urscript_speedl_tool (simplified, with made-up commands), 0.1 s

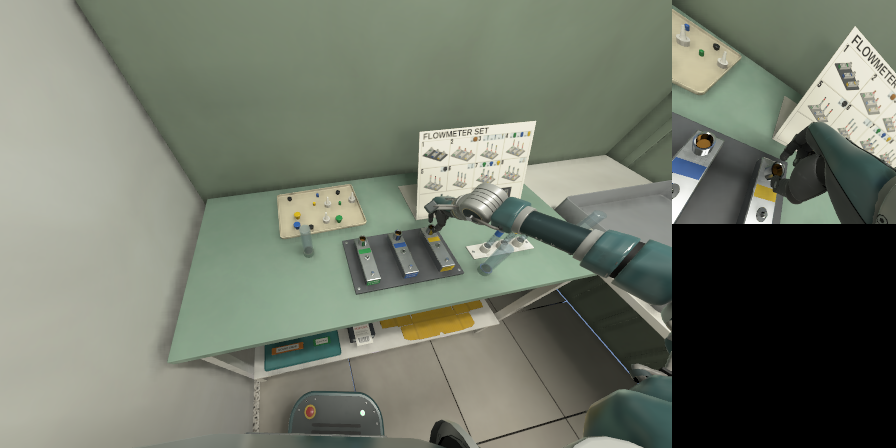R 305 547 454, 0 100 0, -2 0 100, 14, tips 15 27 125, 15 67 125, 6 44 72, -10 40 65, -22 39 59. Base. Camera 1478, 0 77 64, 100 0 0

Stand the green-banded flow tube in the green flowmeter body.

speedl(in_tool([-0.002, 0.001, -0.032, 0.00, 0.00, 0.00]), a=5)
rq_move(212)
set_thumb([-0.002, -0.026, 0.000])
set_index([0.001, 0.033, 0.001])
set_middle([0.000, 0.000, 0.000])
set_ring([0.000, 0.000, 0.000])
set_little([0.000, 0.000, 0.000])
set_base([0.000, 0.000, 0.00])
